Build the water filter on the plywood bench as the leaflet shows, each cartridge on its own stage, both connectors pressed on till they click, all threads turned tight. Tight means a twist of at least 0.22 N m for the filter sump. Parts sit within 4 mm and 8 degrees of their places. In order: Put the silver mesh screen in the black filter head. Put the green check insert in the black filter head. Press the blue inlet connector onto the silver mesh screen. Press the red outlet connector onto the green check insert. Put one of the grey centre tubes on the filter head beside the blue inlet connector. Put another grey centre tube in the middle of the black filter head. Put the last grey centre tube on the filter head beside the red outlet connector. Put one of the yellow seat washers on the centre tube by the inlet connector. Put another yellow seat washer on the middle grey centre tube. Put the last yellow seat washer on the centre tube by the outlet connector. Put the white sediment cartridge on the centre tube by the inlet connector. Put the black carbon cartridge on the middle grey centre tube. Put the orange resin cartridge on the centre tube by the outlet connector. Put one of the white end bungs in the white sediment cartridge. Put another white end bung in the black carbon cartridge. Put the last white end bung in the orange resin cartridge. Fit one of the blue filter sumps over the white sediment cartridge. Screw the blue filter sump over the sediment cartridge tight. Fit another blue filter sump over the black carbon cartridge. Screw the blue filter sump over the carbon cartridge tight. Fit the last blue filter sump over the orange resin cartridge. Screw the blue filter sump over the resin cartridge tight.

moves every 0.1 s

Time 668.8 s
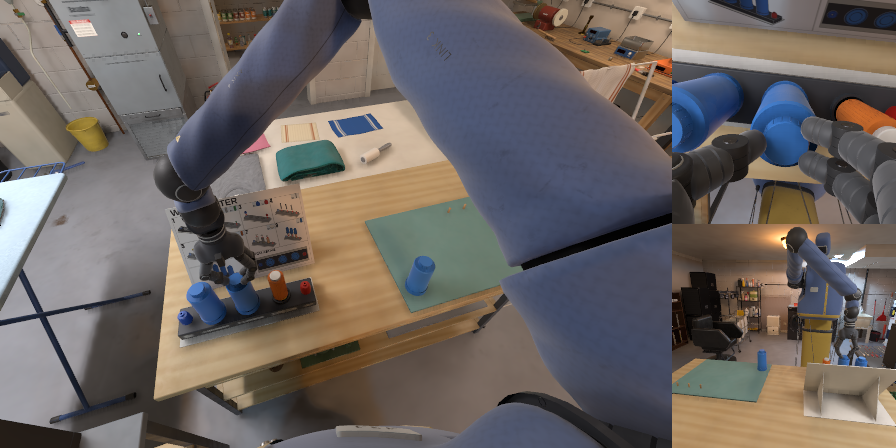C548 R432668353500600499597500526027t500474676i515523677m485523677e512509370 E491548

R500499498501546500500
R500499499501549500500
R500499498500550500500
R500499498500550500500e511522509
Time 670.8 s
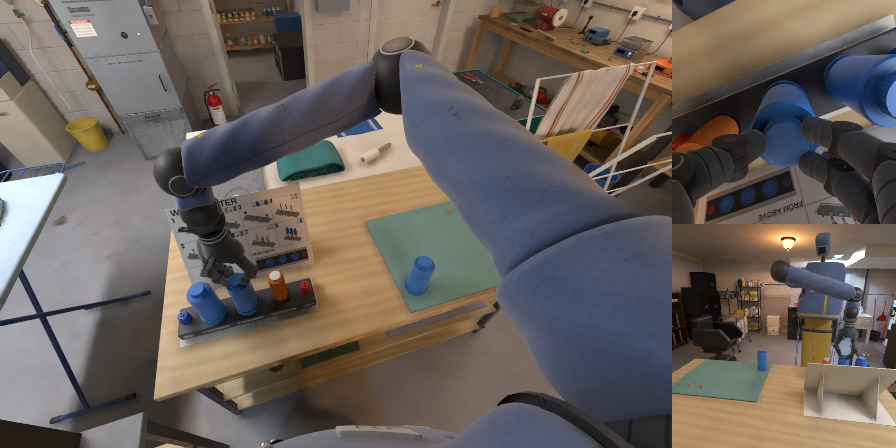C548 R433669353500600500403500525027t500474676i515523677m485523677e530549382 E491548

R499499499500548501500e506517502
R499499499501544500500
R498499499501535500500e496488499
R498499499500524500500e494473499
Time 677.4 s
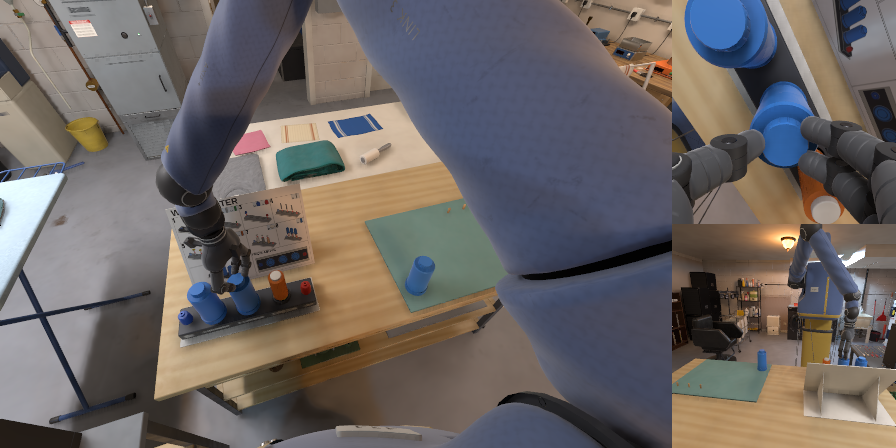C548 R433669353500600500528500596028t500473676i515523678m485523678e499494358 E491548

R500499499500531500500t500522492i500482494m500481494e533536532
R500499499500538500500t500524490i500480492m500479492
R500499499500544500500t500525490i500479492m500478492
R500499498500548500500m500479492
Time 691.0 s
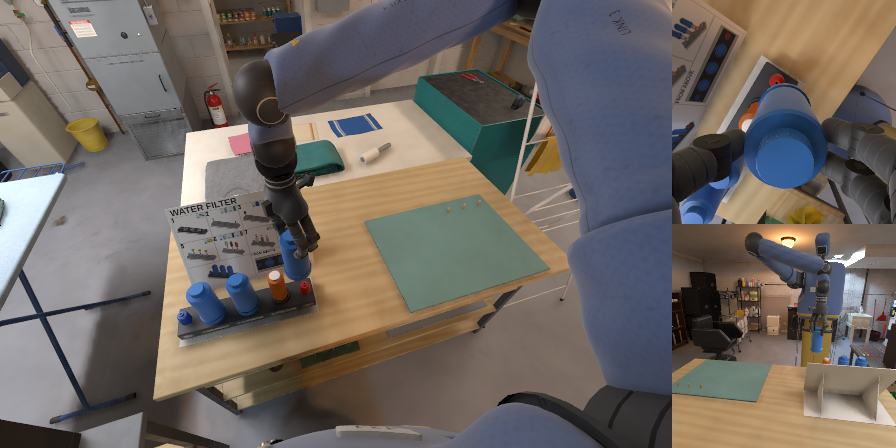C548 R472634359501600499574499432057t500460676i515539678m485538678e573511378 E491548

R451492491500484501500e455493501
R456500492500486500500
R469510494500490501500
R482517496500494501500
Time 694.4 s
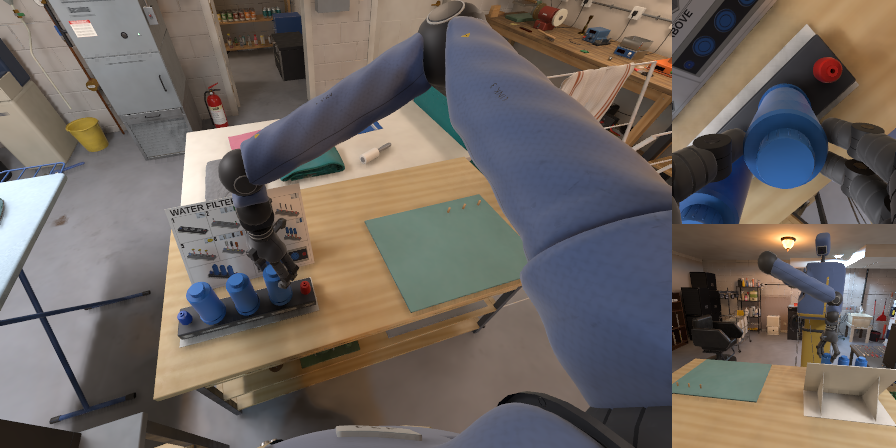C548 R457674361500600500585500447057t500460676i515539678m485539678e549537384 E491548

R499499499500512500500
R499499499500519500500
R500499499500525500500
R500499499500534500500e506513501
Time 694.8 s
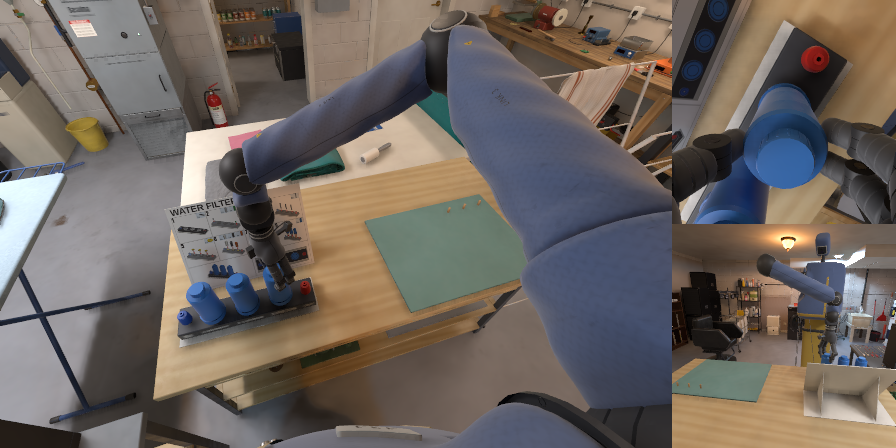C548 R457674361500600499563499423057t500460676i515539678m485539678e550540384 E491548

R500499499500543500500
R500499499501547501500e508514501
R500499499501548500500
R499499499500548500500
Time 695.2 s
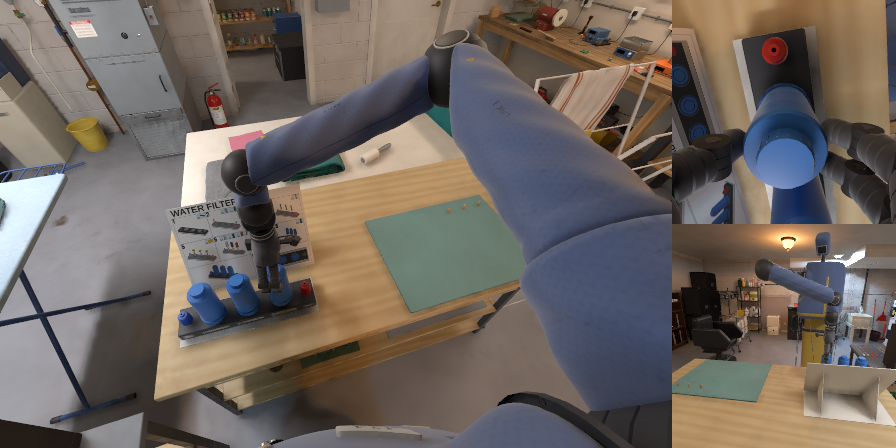C548 R458675361500600500496500400057t500460676i515539678m485539678e553547385 E491548

R499499499500548500500
R499499499500547500500e505514501
R499499499500547500500
R499499498501548500500
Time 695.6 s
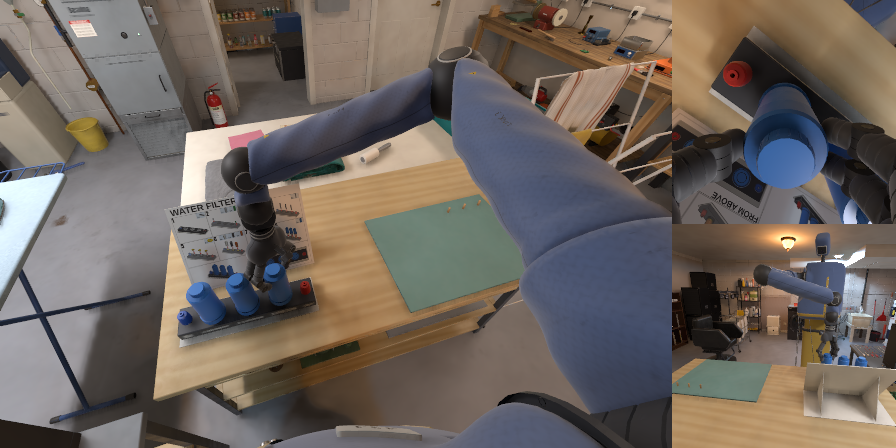C548 R458675361499600500430499428057t500460676i515539678m485539678e556553385 E491548

R499499498501548500500e505512500
R499499499500547500500
R499499499500547500500
R499499499500548500500
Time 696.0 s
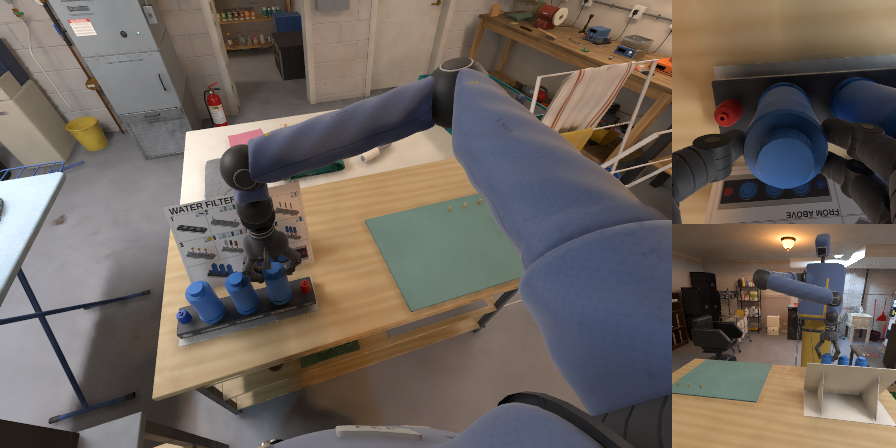C548 R458673360500600500400500494057t500460676i515539678m485539678e557557385 E491548

R499499499500548500500e504511499
R499499499500546500500
R499500499500545500500e499496500
R499499499501543500500e496486501
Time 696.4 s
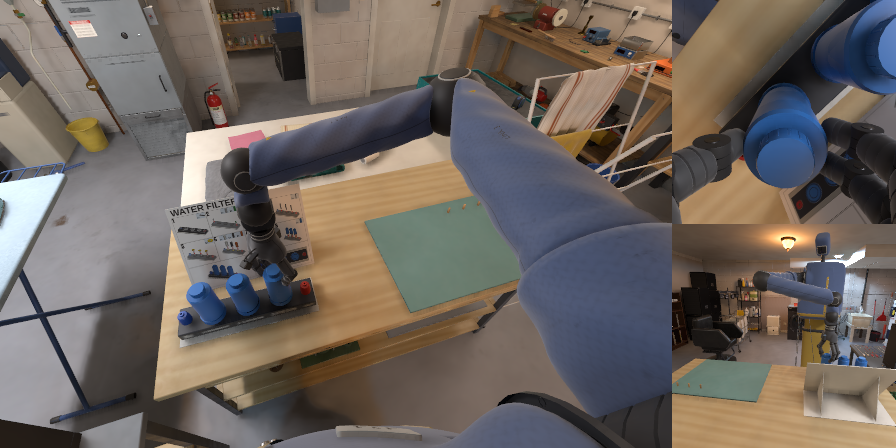C548 R458675360500600500416500554057t500460676i515539678m485538678e558561385 E491548

R499499499501535500500e495481501
R499499499500527500500
R499499499500515500500
hold
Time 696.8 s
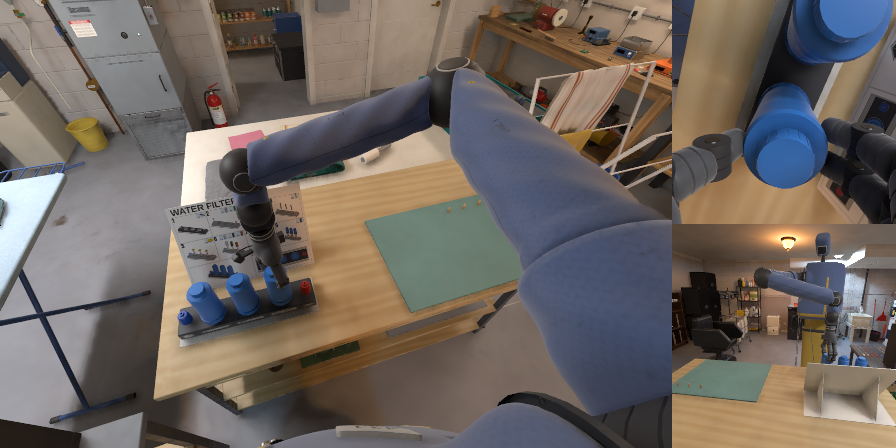C548 R458675360500600500444500583057t500460676i515539678m485538678e556557385 E491548

Re497480500
hold
Re497488501
hold
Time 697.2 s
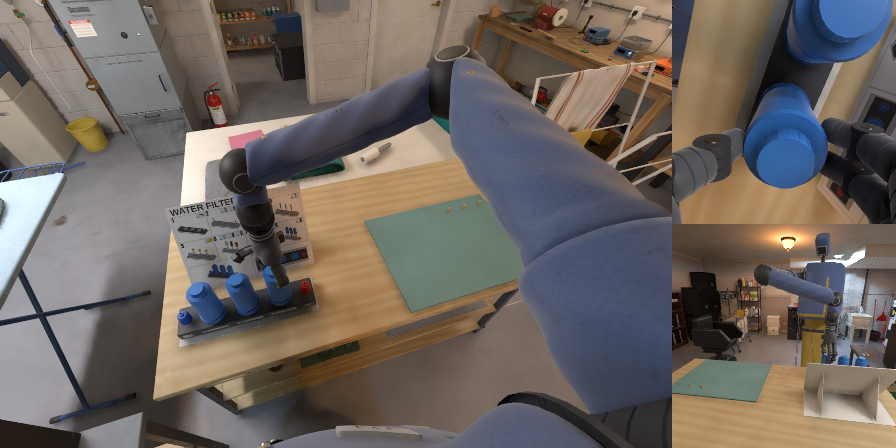C548 R458674360500600500444500583057t500460676i515538678m485538678e555552385 E491548

hold
Rt500521495i500483496m500483496
Rt500507499i500494499m500494499
R499500499500499500500t500499500i500501500m500501500
R499498499t500498500i500502500m500502500
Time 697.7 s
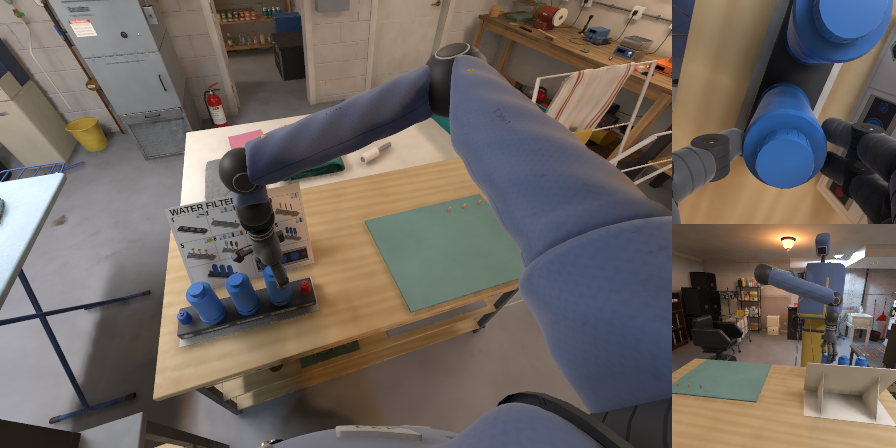C548 R457674360500600500444500583059t500458676i515539678m485539678e554551385 E491548

R500492499t500498500i500503500m500503500
R500485499t500497500i500504500m500504500e503488500
R499481498t500496500i500505500m500505500e500476500
R498482498e497471499
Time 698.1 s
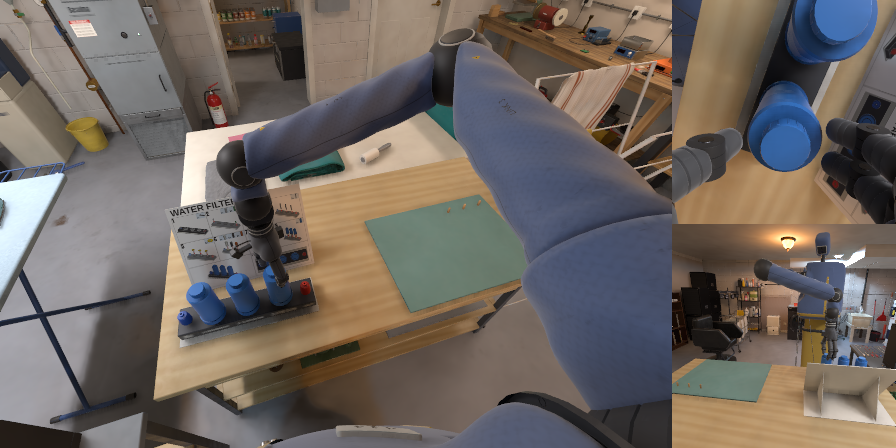C548 R458670360500600500444500583067t500454676i515543678m485543678e554546385 E491548

R498489498t500499500e498480499
R499497498
hold
hold
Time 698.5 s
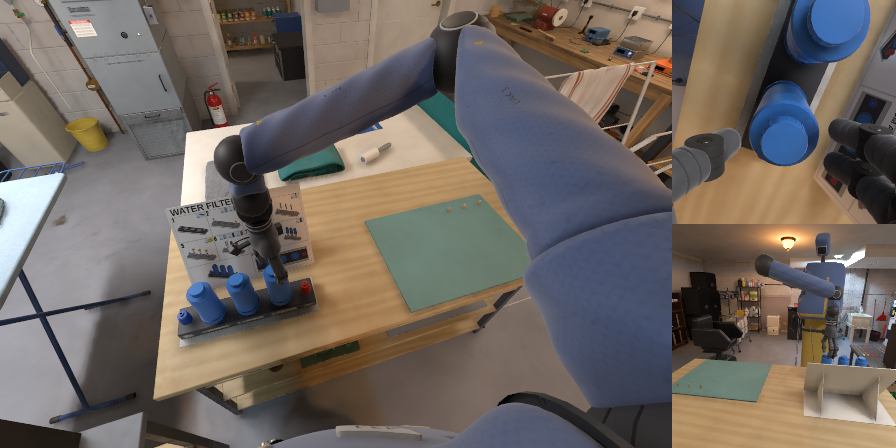C548 R458667360500600500444500583070t500453676i515545678m485545678e554540385 E491548

R500499499500489500500t500504500i500496500m500496500
R499499498500476500500t500507500i500494500m500494500
R499499498500465500500e497490499
R499499498500457500500t500502500i500497500m500497500
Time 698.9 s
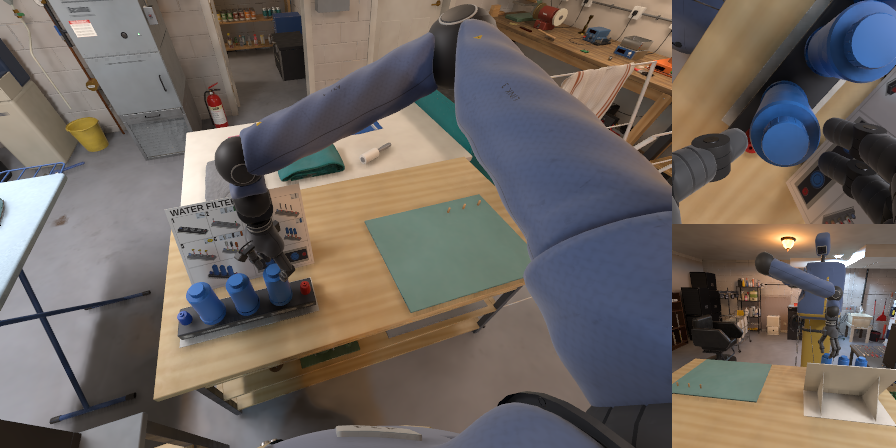C548 R458668360500600500415500553059t500459676i515540678m485540678e553538384 E491548

R498498499500454500500t500504500i500495500m500495500
R499500499500453500500t500504500i500495500m500495500e496487498
R499499500501454500500t500504500i500495500
R500498499501454500500t500510498i500492498m500492498
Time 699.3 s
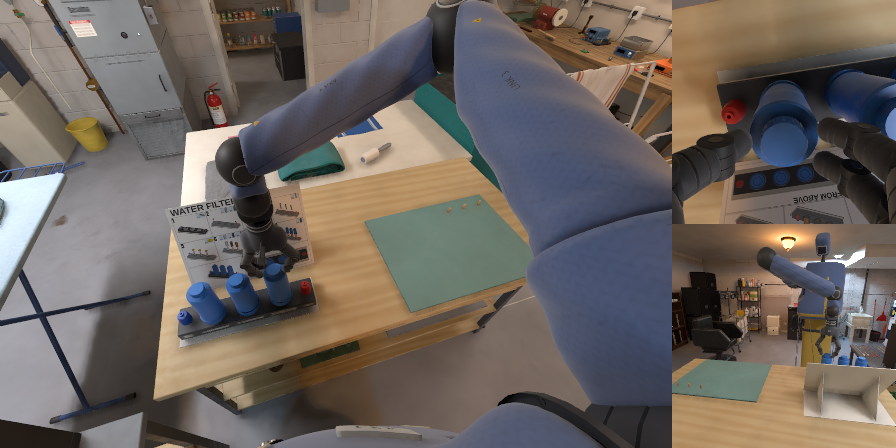C548 R458668360499600500401499484050t500463676i515535678m485535678e550532383 E491548

R499498498500453500500t500504499i500497499m500497499e496488498
R499499499500453499500t500499500i500501500m500501500
R499499499500454499500t500496501i500503501m500503501e492485497
R499499499500454500500t500497501i500502501
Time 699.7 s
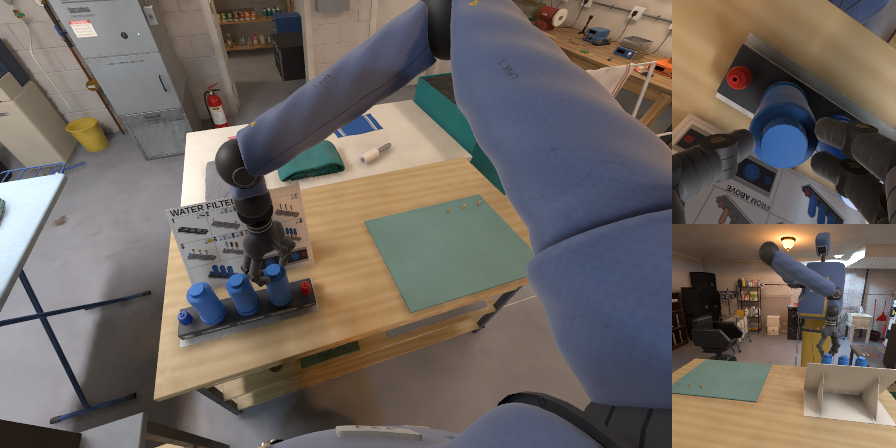C548 R458668360500600500430500429047t500465676i515534678m485534678e547526382 E491548

R499498499500453500500e493485496
R500500498500452500500
R499499499500452500500e493485496
R499499499500452500500
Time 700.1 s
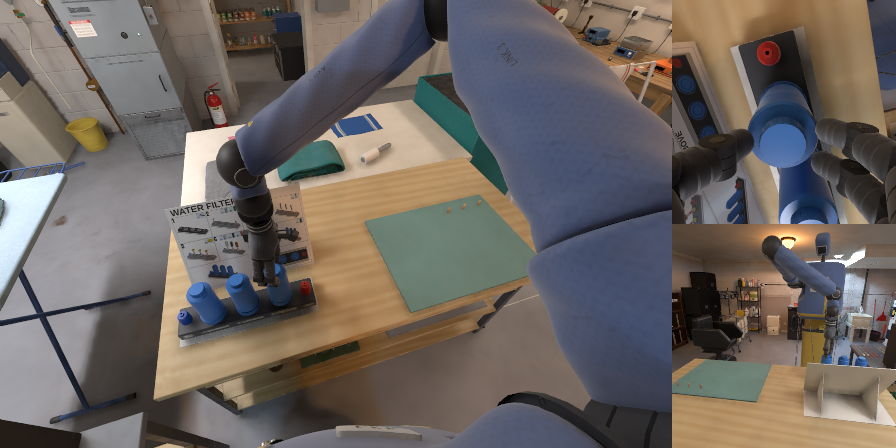C548 R458668360500600499505499400049t500464676i515535678m485535678e544518380 E491548

R499498499500451500500e488484494
R499499498500451500500
R499499499501450500500
R499499499500451500500e487485493
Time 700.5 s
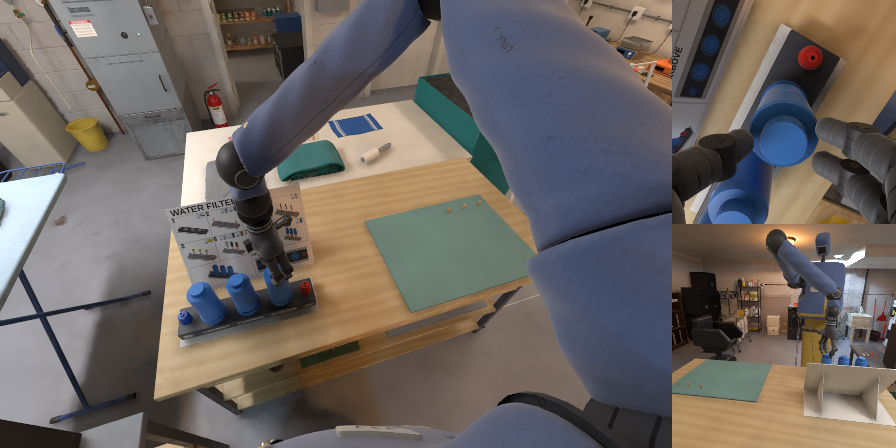C548 R458668360500600500573500431049t500464676i515535678m485535678e539511378 E491548

R499498499500452499500
R499498498500451500500
R499499498500451500500e489486493
R500499499500451500500
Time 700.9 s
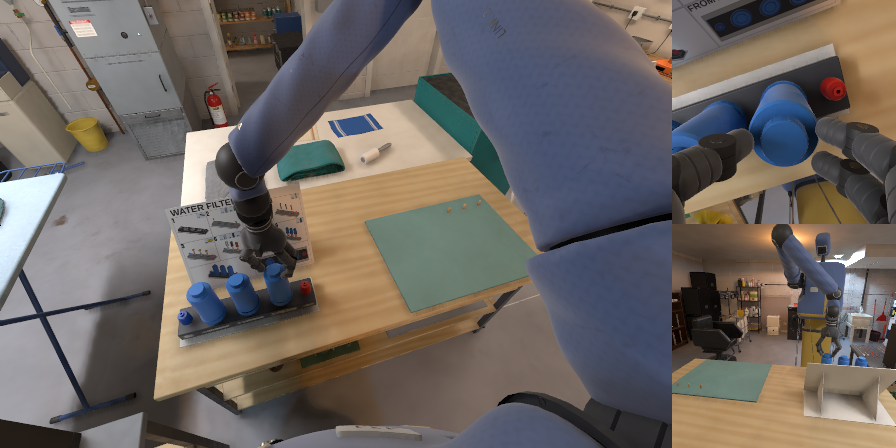C548 R458668360500600500600500500049t500464676i515535678m485535678e532503374 E491548

R499499499500452500500e486485491
R499499499500451500500
R499499498500451500500
R499499499500455500500
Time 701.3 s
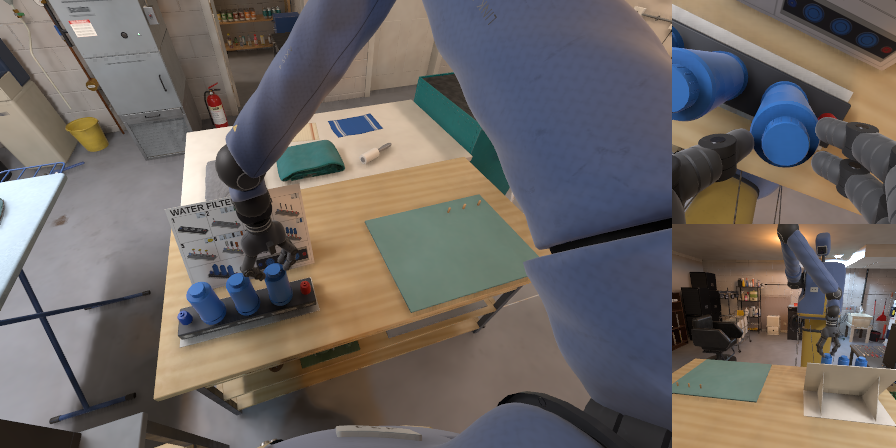C548 R458668360500600500574500568049t500464676i515535678m485535678e526496370 E491548

R500499499500464500500e503504503
R499498499500475500500e514514510
R500499499500489500500
R500500499
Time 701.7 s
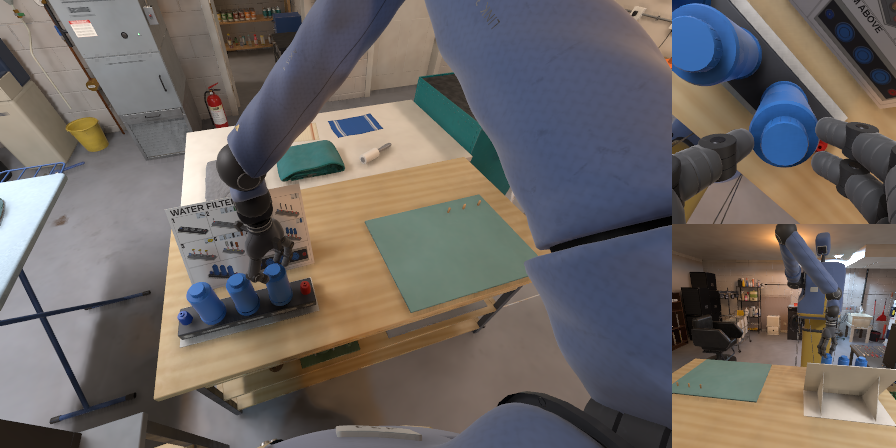C548 R458668360500600500549500587049t500464676i515535678m485535678e528498371 E491548

hold
hold
hold
Rt500502500i500497500m500498500
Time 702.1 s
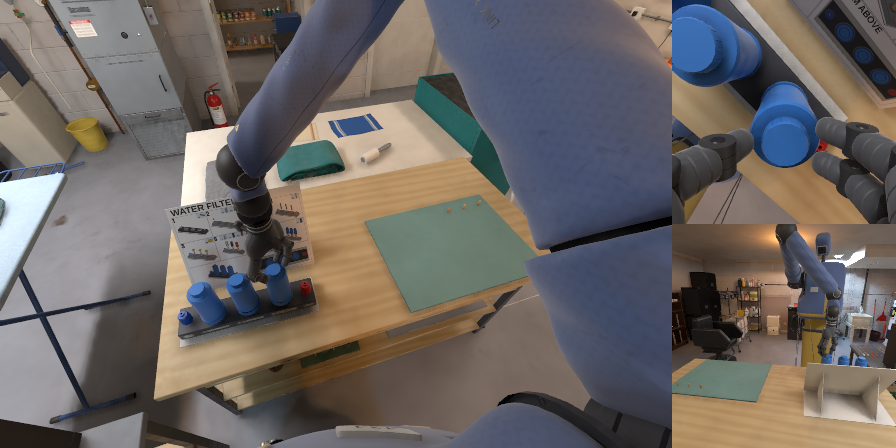C548 R458668360500600500550500587049t500464676i515535678m485535678e528498371 E491548

Rt500504500i500495500m500495500
Rt500504500i500495500
Rt500504500i500495500m500495500
Rt500504500i500495500m500495500
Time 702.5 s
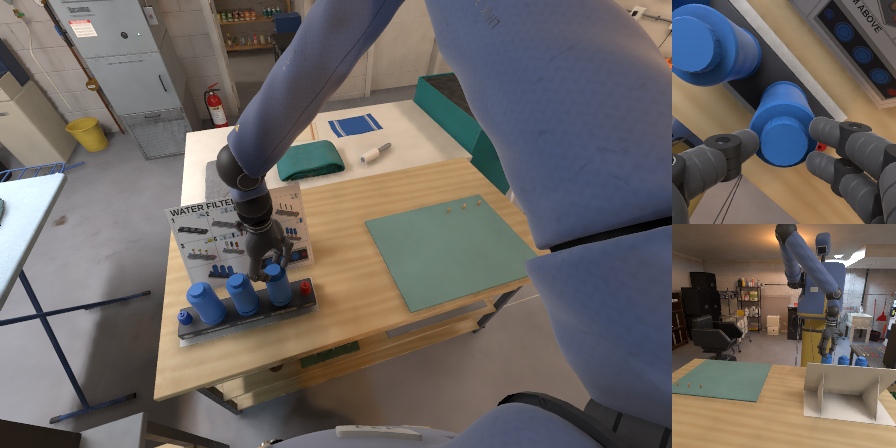C548 R458668360500600500550500587038t500469676i515529678m485529678e528498371 E491548

Rt500504500i500495500m500495500
Rt500504500i500495500m500495500
Rt500499500i500495500m500495500
Ri500495500m500499500
Rt500508498i500495498m500495498
Rt500519494i500488495m500487495
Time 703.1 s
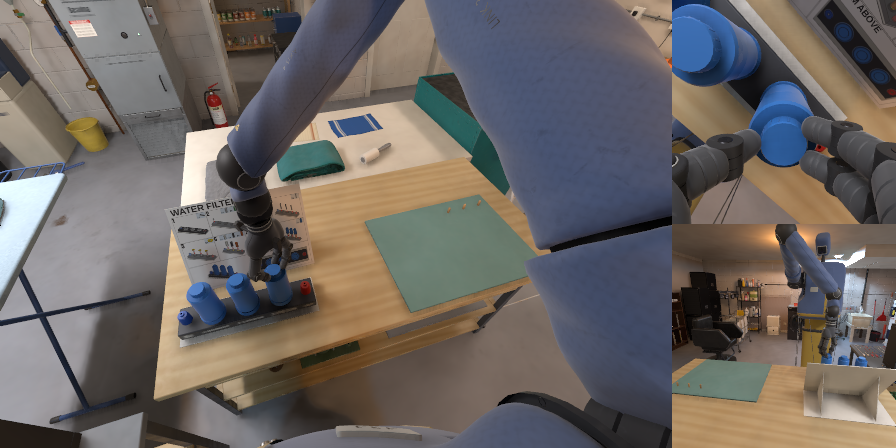C548 R458668360500600500550500587030t500471676i515523678m485524678e528498371 E491548

Rt500523492i500484494m500484494
Rt500518494i500486495m500487496
R499499499500509500500t500518494i500485495m500486496e515516510
R499499499500520500500t500519494e523527515
R500499499500533500500t500520492i500483494m500484494
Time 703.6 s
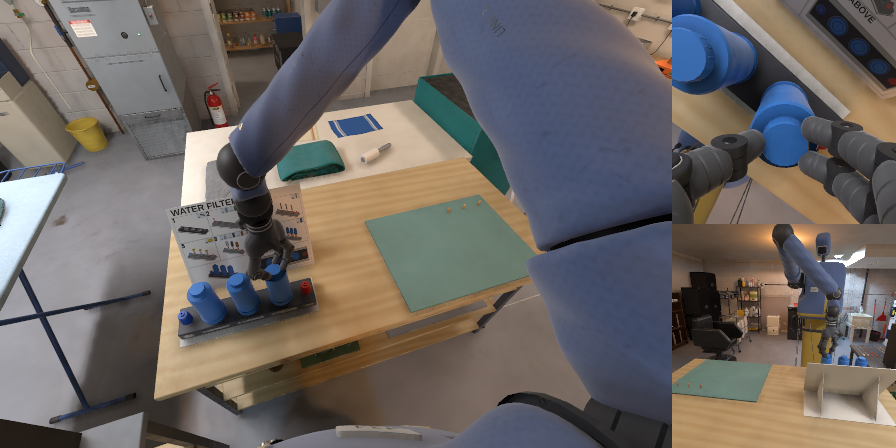C548 R458668361500600500558500581028t500473676i515523678m485523677e533504375 E491548

R500499499501544500500t500522492i500482494m500483494
R499499498501548500500t500525490i500481493m500482493
R499499498500549500500t500526489i500480492m500481493e513518508
R499499499500549500500
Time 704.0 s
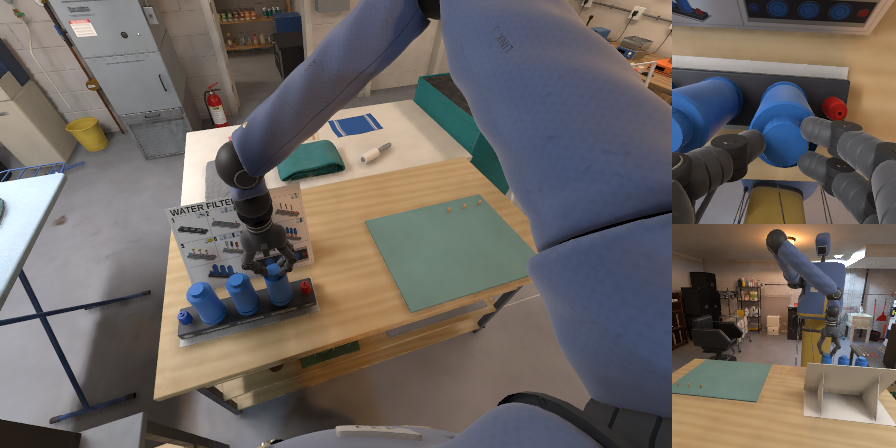C548 R458668360500600500598500520027t500473676i515523678m485523677e539512378 E491548

R500499498500549500500
R500499498500549500500e512518506
R500499498500549500500
R500499498500549500500
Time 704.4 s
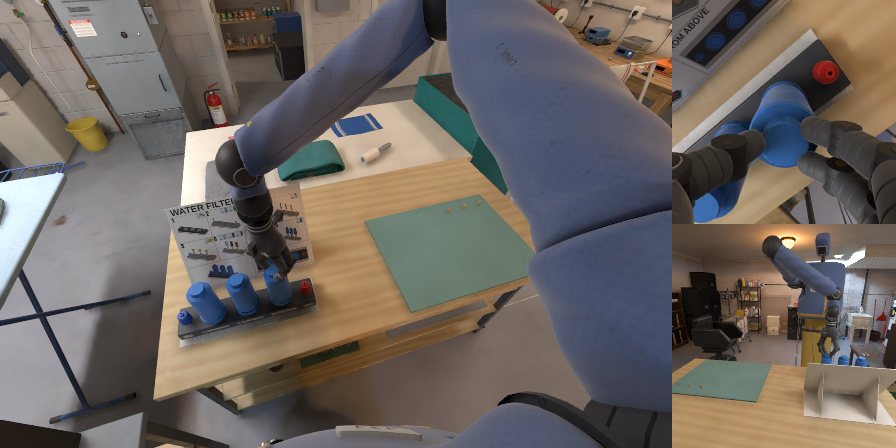C548 R458668360500600500585500447027t500473676i515522677m485522677e544519380 E491548

R500499498500549500500e510518505
R500499498500550500500
R499499498500548500500
R499499498500547500500e507515503
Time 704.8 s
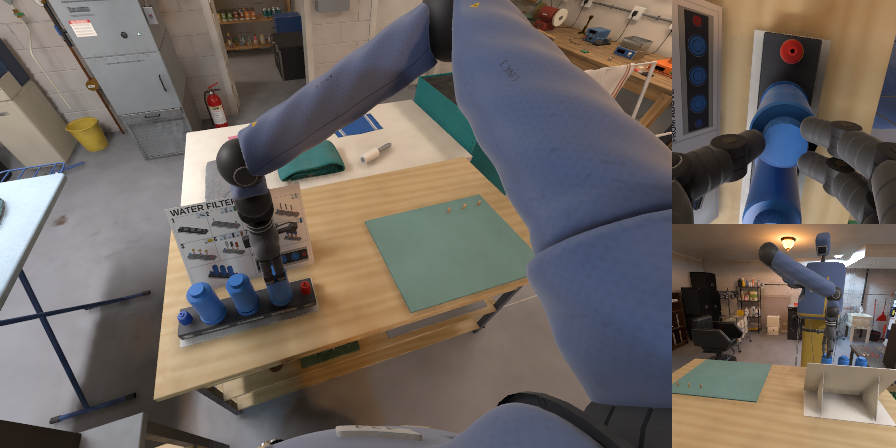C548 R458668360500600500526500404027t500473676i515522677m485522677e549527383 E491548

R499499498500547500500
R499499498500547500500
R499499498500547500500e508516503
R499499498500547500500
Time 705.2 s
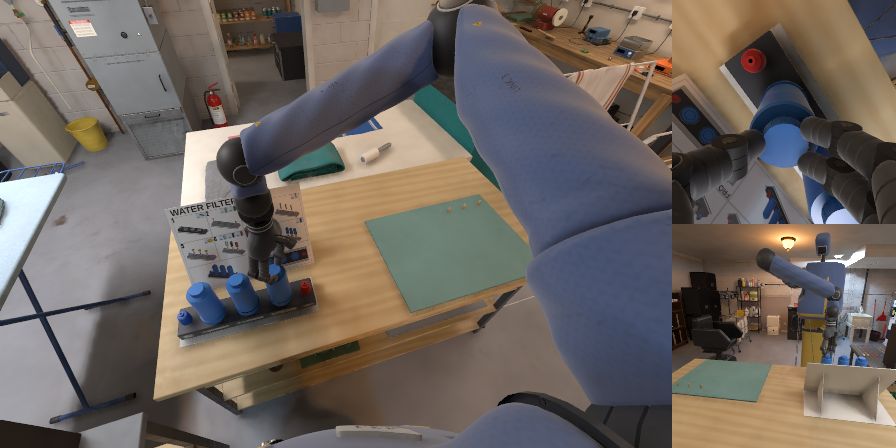C548 R458668360499600500464500407027t500473676i515522677m485523677e551534384 E491548

R499499498500545500500e503506501
R499499498500544500500e500503500
R499499498500544500500
R499499498500545500500
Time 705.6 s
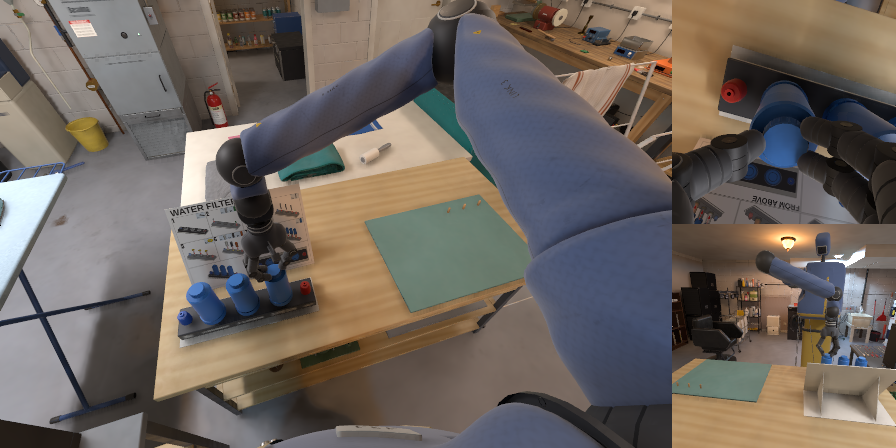C548 R458668360500600500409500459027t500473676i515522677m485523677e553537384 E491548

R499499498500546500500e507514502
R499499498500546500500
R499499498500546500500
R499499498500548500500e505513501
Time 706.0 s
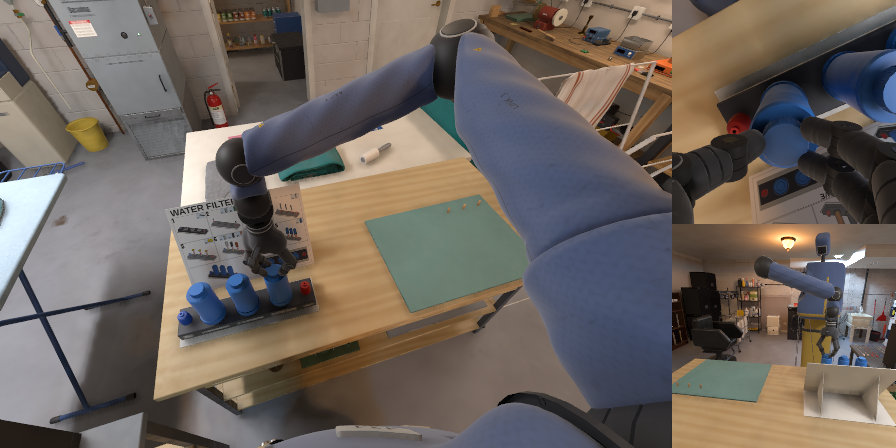C548 R458669360500600500404500529027t500473676i515522677m485523677e555544385 E491548

R499499499500546500500
R499499499500541500500e501502500
R499499499500532500500
R499499499501519500500
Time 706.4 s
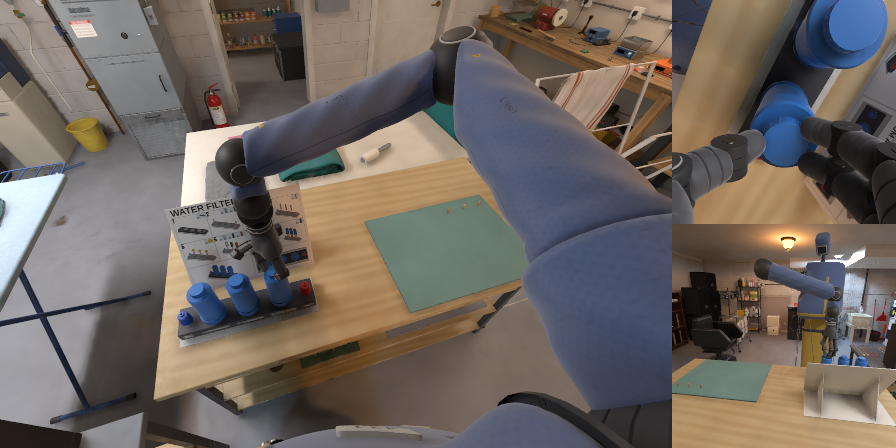C548 R458669360500600500438500578027t500473676i515522677m485523677e555546385 E491548

hold
R499499499500501500500
hold
Rt500523491i500482494m500483494
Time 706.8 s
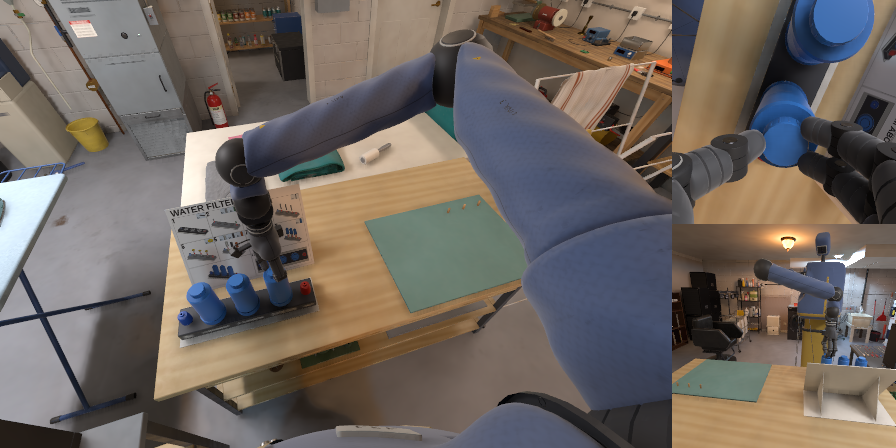C548 R458669360500600500443500582027t500473676i515523678m485523677e555547385 E491548

Rt500511497i500492498m500492498
Rt500499500i500501500m500501500
R499499499500499500500t500498500i500502500m500502500
Rt500497500i500503500m500503500
R499499499500492500500t500497500i500503500m500504500e501495500
R499499499500481500500t500493500i500510500m500509500
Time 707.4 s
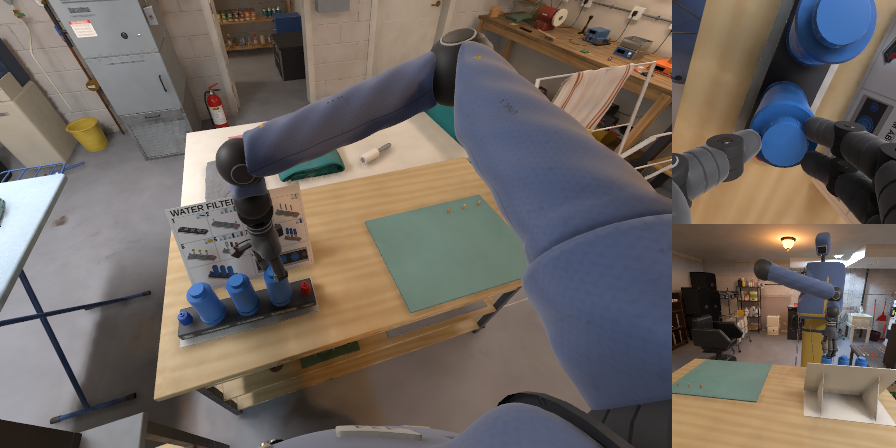C548 R457669360500600500439500579034t500469676i515526678m485526678e555545385 E491548

R499499498500469500500t500493500
R499499498500459500500t500496500
R499498499501454500500e497485499
R499498499501453500500
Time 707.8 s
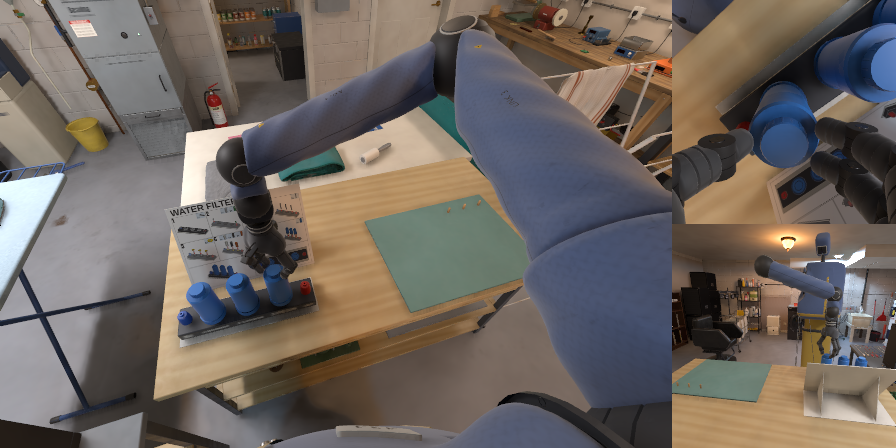C548 R458669360499600500405499532048t500463676i515534678m485534678e553540384 E491548

R499499498500454499500
R499499498500454499500e497487499
R499499499500454500500
R499498499500453500500e496486498
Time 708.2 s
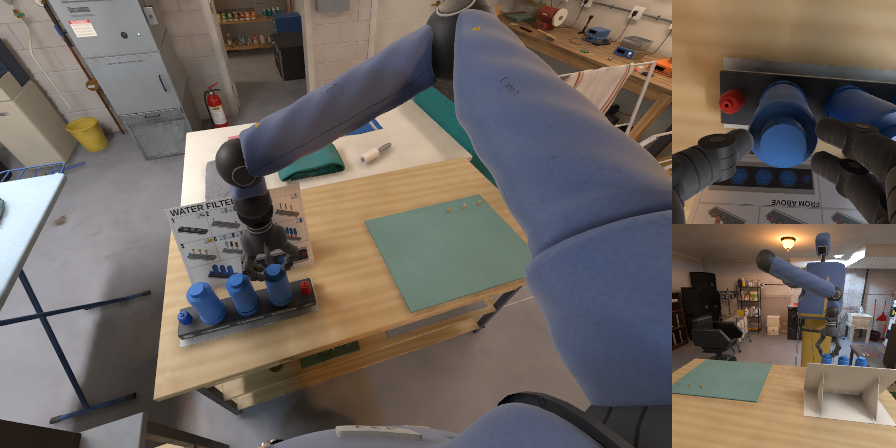C548 R458668360499600500408500462049t500463676i515535678m485534678e551534384 E491548

R500498499500454500500
R499499499500454500500e496487498
R499499499500454499500
R499498499500453500500e491485496
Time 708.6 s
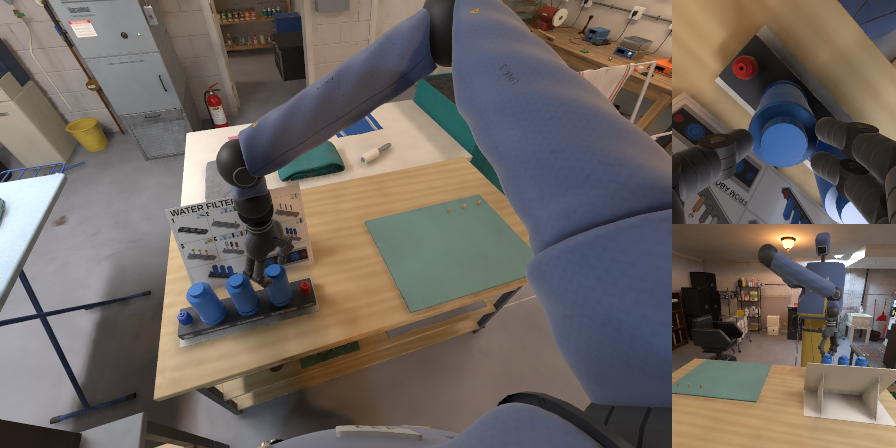C548 R457668360500600500455500411049t500463676i515535678m485534678e548528383 E491548

R499499499500451500500
R499498499500451500500
R499499498500451500500e492485496
R500499499501451500500
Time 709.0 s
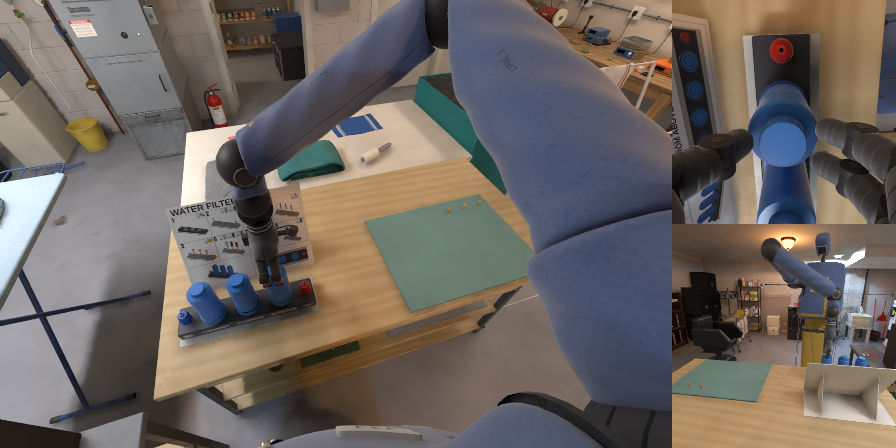C548 R458668360500600499519499402049t500463676i515535678m485534678e544520381 E491548

R499498499500452500500
R499498499500452500500e491484495
R499499499500452500500
R499499498500451500500
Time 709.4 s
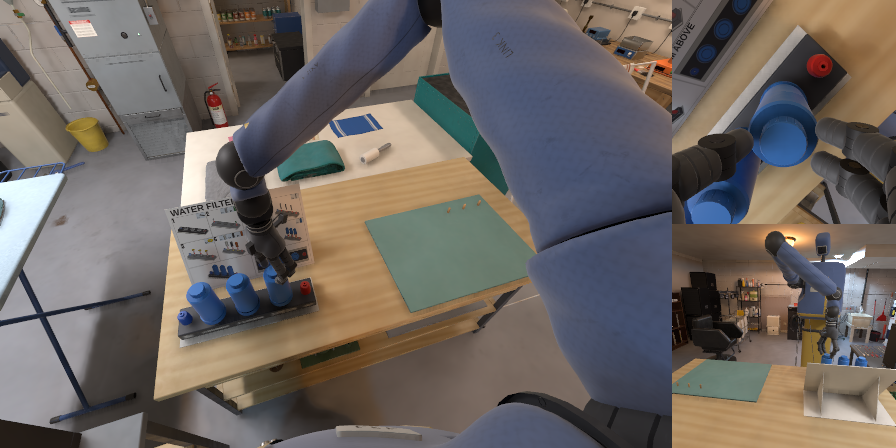C548 R458668360500600499586500449049t500463676i515535678m485534678e539513378 E491548

R499499498500451500500e488484493
R499498499500452500500
R499498499500451500500
R500499499500451500500e487485492
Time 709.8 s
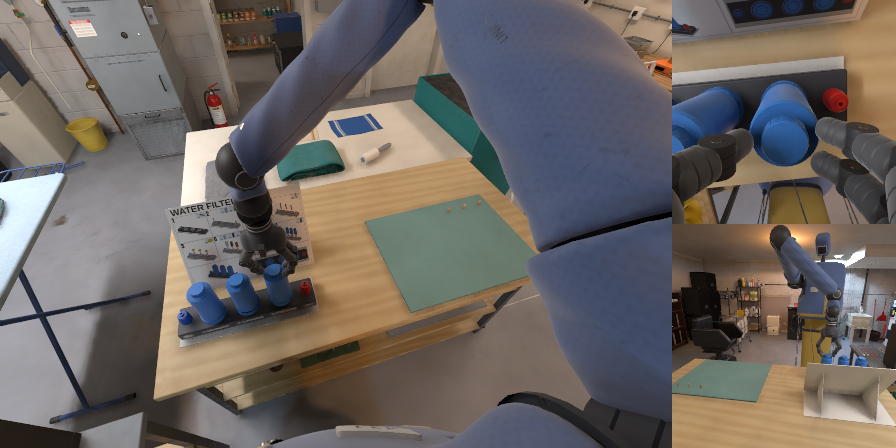C548 R458668360500600499597500522049t500463676i515535678m485534678e534505375 E491548

R500499499501452500500
R499498499501453500500
R499499498500461500500e500502501
R499499499500472500500e513516509
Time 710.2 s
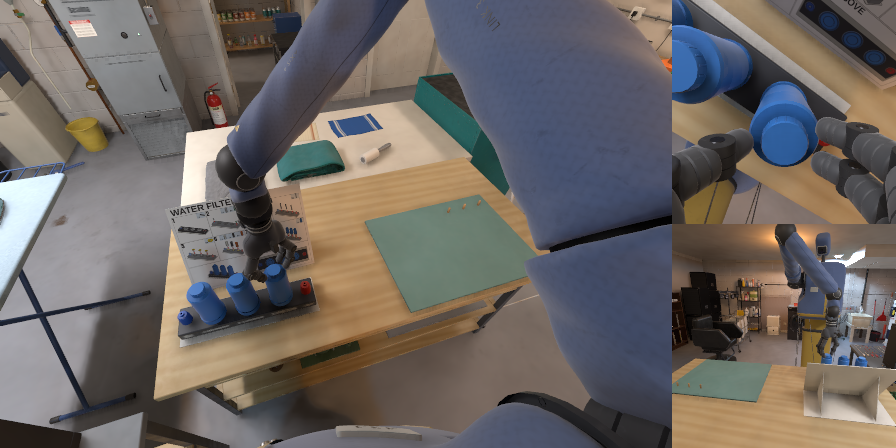C548 R458668360500600500561500579049t500463676i515535678m485534678e530500373 E491548

R500499500500485500500
Re504507503
hold
hold
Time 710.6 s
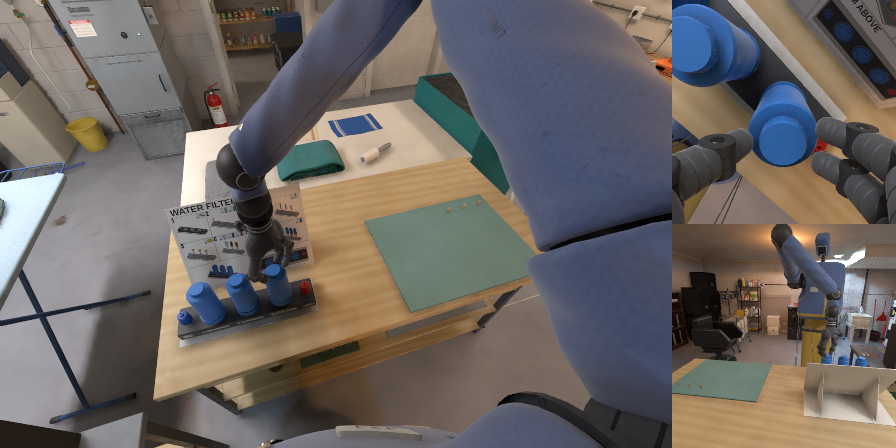C548 R458668360500600500550500586049t500463676i515535678m485534678e532503374 E491548

hold
hold
Rt500505500i500495500m500496500
hold
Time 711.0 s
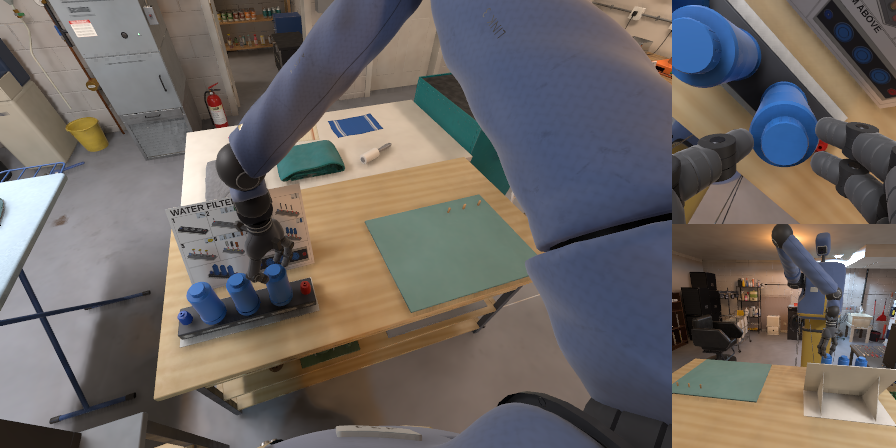C548 R458668360500600500550500586047t500464676i515534678m485533678e532503374 E491548

Ri500495500m500496500
Rt500504500i500495500m500496500
R499499498t500504500i500495500m500496500
Rt500504500i500495500m500496500
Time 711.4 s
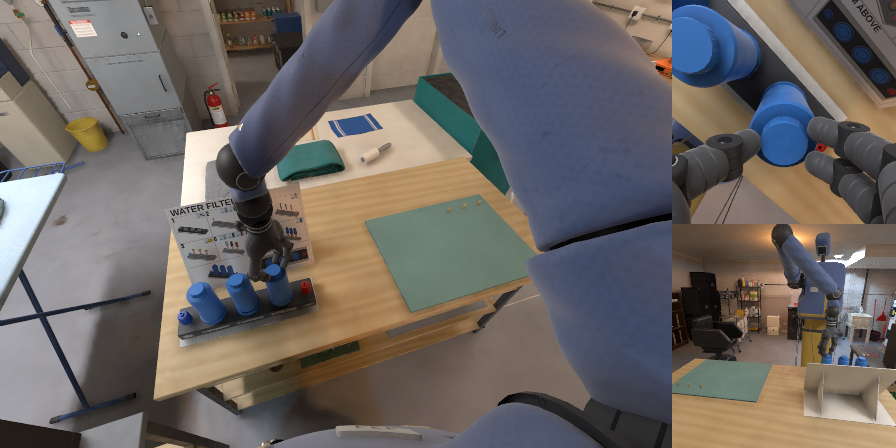C548 R458668360500600500550500586037t500470676i515528678m485529678e532503374 E491548

Rt500501500i500495500m500496500
Rt500499500i500495500m500496500
Ri500501500m500496500
Ri500501500m500496500
Rt500506499i500495499m500498500
Rt500516495i500487496m500491497
Rt500517494i500486496m500489496
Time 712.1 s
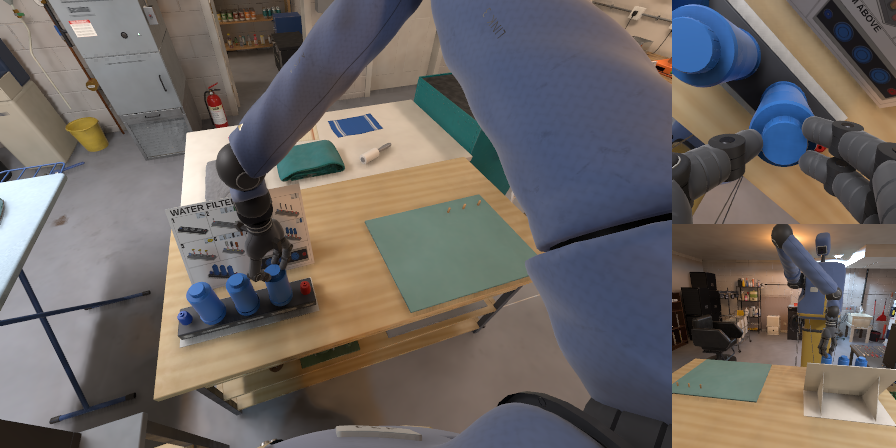C548 R458668360500600500550500586029t500472676i515523678m485523678e532503374 E491548

Rt500517494m500488496
R499499499500506500500t500517494i500485495m500487495
R499499499500516500500t500518494m500486495
R499499499500528500500i500485495
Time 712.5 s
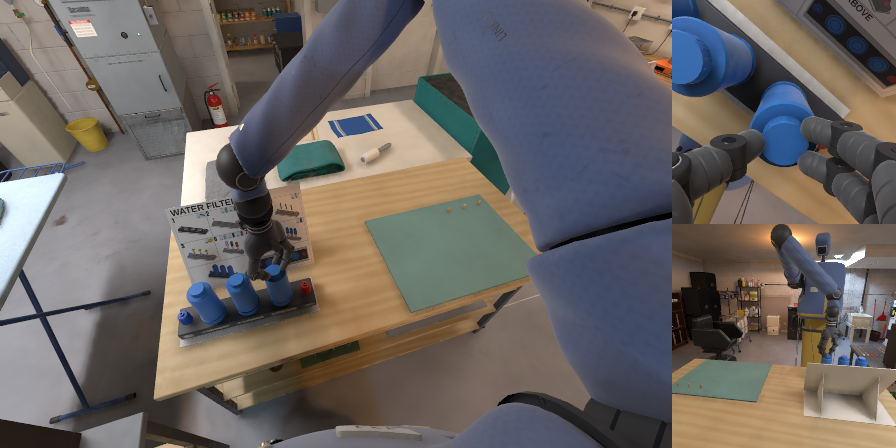C548 R458668360500600500560500580028t500473676i515523678m485523677e533505375 E491548

R499499499500541500500
R499499499500547500500t500521492i500483494m500485494e512518508
R499499499500548500500t500523491i500481493m500483494
R499499498500549500500t500526489i500479492m500481493
